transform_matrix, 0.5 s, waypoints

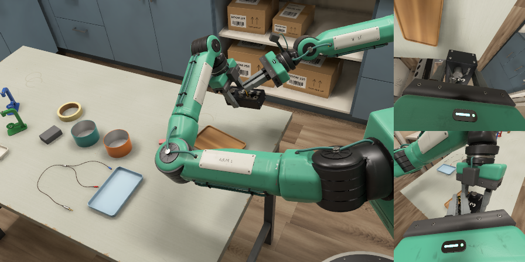R 545 305 211, -2 90 -44, 100 2 0, 7. L 581 324 142, -18 -42 -89, 76 -64 15, 58. Camera -377 580 968, 71 -7 -70, -20 -97 -10
right matrix: -0.009 1.000 -0.021 0.545 0.442 0.023 0.896 0.305 0.897 -0.001 -0.443 0.211; gripper: 0.007
left matrix: 0.630 0.755 -0.183 0.581 0.642 -0.638 -0.424 0.324 -0.437 0.149 -0.887 0.142; gripper: 0.058

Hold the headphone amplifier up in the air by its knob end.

right matrix: -0.017 0.998 -0.064 0.545 0.448 0.065 0.892 0.301 0.894 -0.014 -0.448 0.194; gripper: 0.000
left matrix: 0.628 0.756 -0.185 0.581 0.642 -0.638 -0.426 0.325 -0.439 0.149 -0.886 0.143; gripper: 0.048
